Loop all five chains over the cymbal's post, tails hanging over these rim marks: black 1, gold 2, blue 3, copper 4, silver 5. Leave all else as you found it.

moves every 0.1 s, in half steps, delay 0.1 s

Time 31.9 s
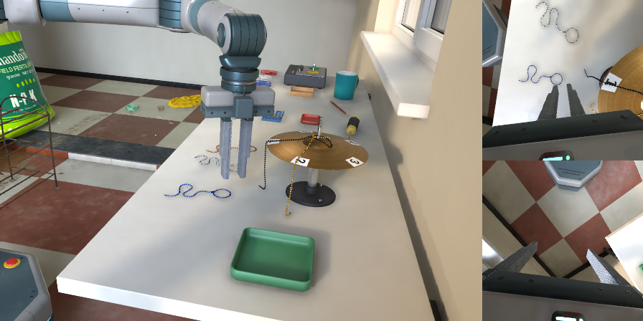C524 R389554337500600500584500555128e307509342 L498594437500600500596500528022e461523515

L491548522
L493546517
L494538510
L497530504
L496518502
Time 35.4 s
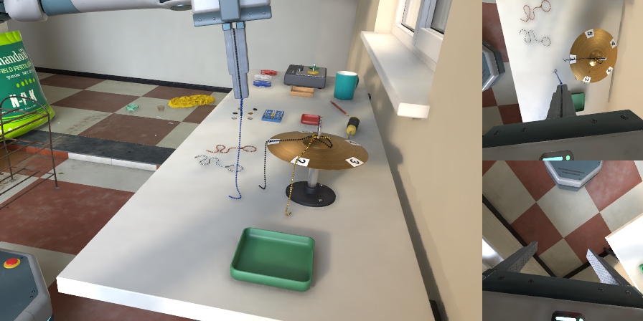C524 R389554337500600500584501555128e307509342 L500553435517598493598483492001e461510517

hold
hold
hold
hold
hold
hold
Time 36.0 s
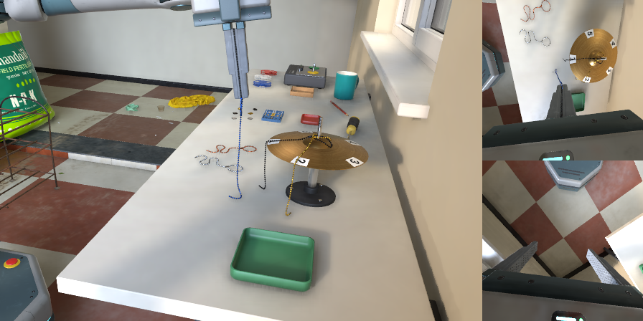C524 R389554337500600500584501555128e307509342 L500553435517598493598483492001e461510517

L516472470502510495500
L535446439501522488500
L551432413502530486500
L560436408503530483500
L572450411502530481500
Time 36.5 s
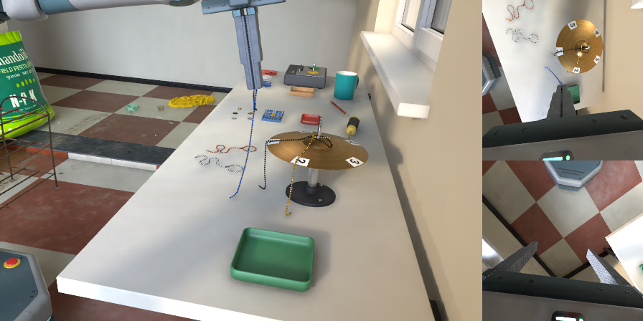C524 R389554337500600500584501555128e307509342 L507545425521597492595478479001e461507508

L585466418502530481500e491470395
L601480433502532481500
L611488450503532479500
L618494473503530479500
L620496495505528478500
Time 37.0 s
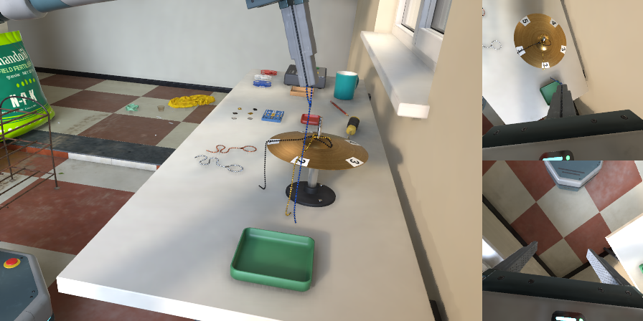C524 R389554337500600500583501555128e307509342 L528540409530595488584468457001e459501486

L612496523506528479500
L596496546506526479500
L567500568506526486500
L539504575507524492500
L509522564512522501500
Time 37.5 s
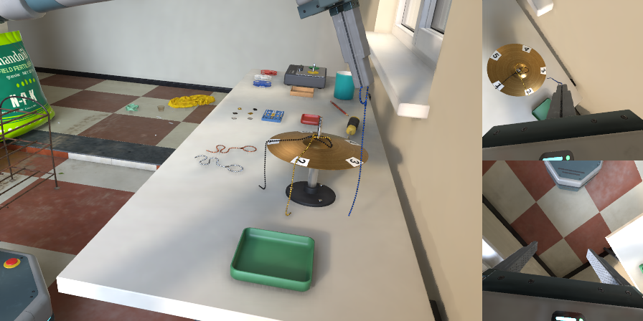C524 R389554337500600500584500555128e307509342 L549540417538591485569461439001e458501477

L490540547512518507500
L476554534513516514500
L474560533513512518500
L464558544513508522500
L458552556513504522500e505514506
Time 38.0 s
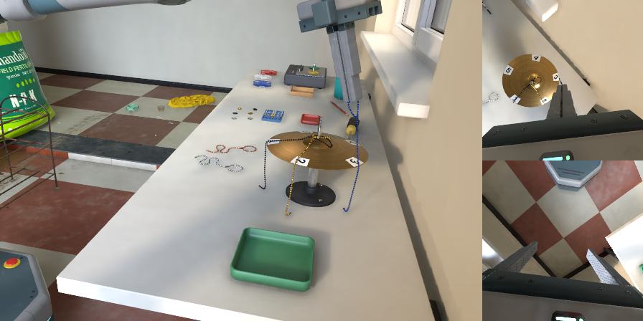C524 R389554337500600500584500555128e307509342 L547551427529595489563473428001e460505483

L459542562511502522500
L466534563509500518500
L474524557504500513500
L478518551503500510500
L477508545
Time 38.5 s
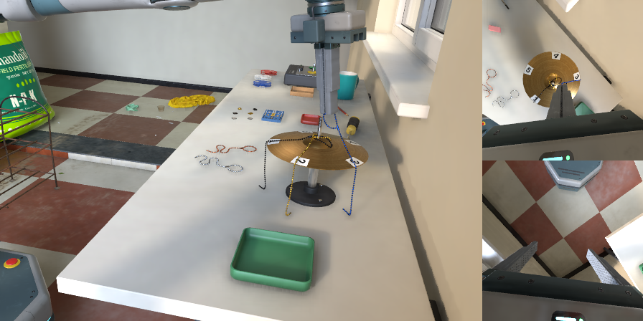C524 R389554337500600500583501555128e307509342 L541560439515599495565486425001e461508490

L475504539
L475506530
L477512522
L478518515
L479520512
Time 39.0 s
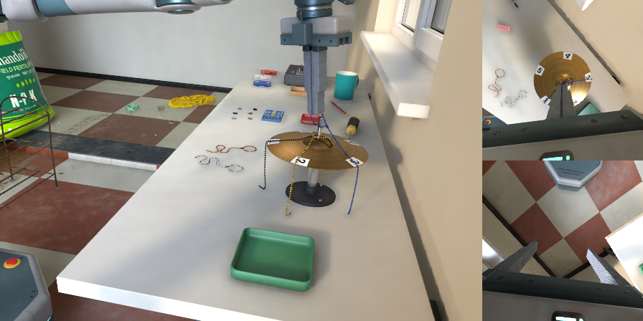C524 R389554337500600500584500555128e307509342 L536563446514599496565488425001e462511502

L485514510
L491504504
hold
hold
L496496500500500500512
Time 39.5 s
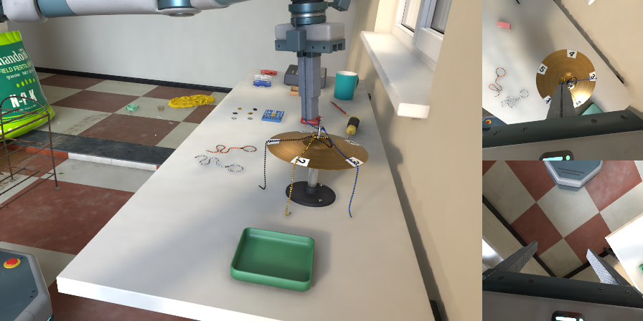C524 R389554337500600500584500555128e307509342 L534565448514599496566488425001e462513507

hold
hold
hold
L498494501
L495472503
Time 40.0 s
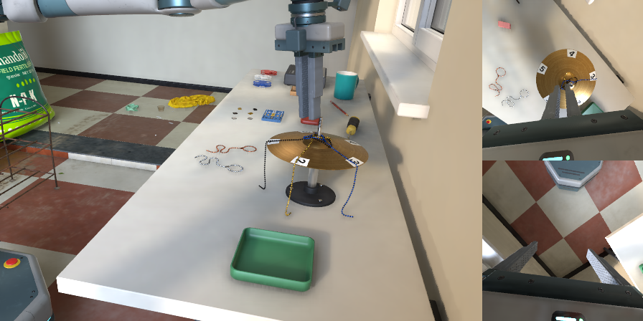C524 R389554337500600500583501555128e307509342 L534565448513599496566488425013e462513507

L488450508
L478448533501496502500
L470466566502490504500e496490551
L463492594501486506500e491506582
L460516609500484509500e487516596
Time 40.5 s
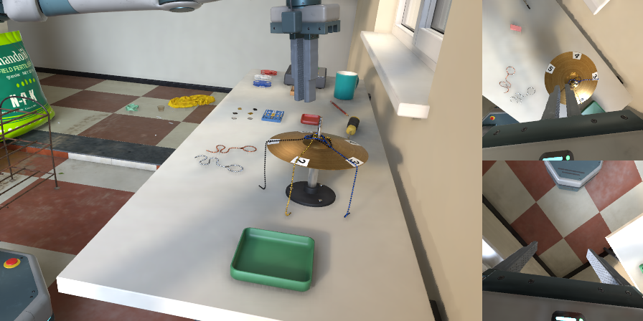C524 R389554337500600500584500555128e307509342 L531558454513599497568489428013e461511511

L456536611501482511500e481526598
L454552607501482511504
L454562601503482510500
L452570597503482510503
L452572593503482510500
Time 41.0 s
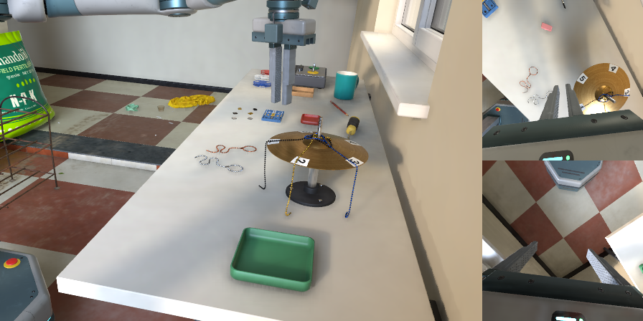C524 R389554337500600500584500555128e307509342 L522568478506600499578494438020e457516534

L453574590502482508500
L455576580500484509500
L457578568501486506500
L465578542500490504500
L472574516
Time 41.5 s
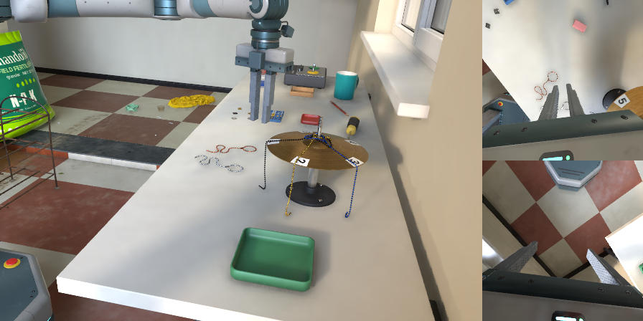C524 R389554337500600500584500555128e307509342 L512586496501600500585499448020e449520552

L483550502
hold
L496504500
hold
hold
hold
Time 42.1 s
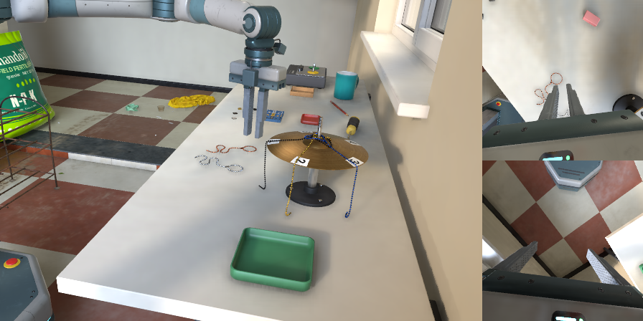C524 R389554337500600500583500555128e307509342 L510594497500600500586500449020e447521555

hold
L499496498
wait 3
L505518511
L510536520
L510548524
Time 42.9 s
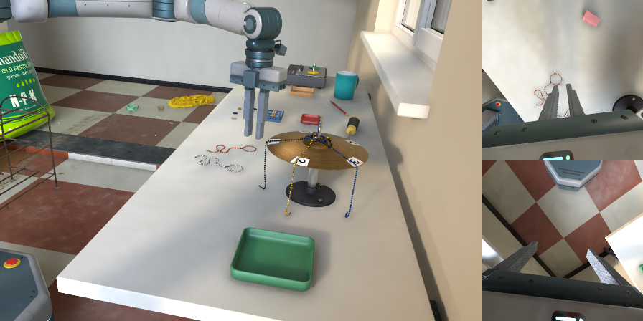C524 R389554337500600500584500555128e307509342 L510596497500600500586500449020e448521555

L507546519
L503538512500500500500
L500530504
L498518501
hold
